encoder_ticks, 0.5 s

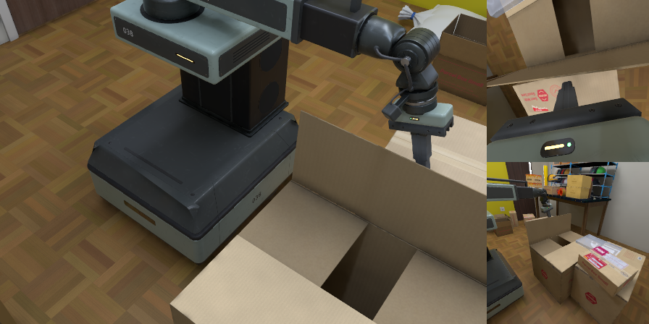R joints -90 99 0 -71 90, 52 700 580, 0 32 -95, 0 -95 -32, 0. Torso joints 322. Camera 835 839 1285, -56 -44 -70, -62 79 0
1025,99,2047,1235,3071,0,322

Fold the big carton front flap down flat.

1025,96,2047,1243,3071,0,303
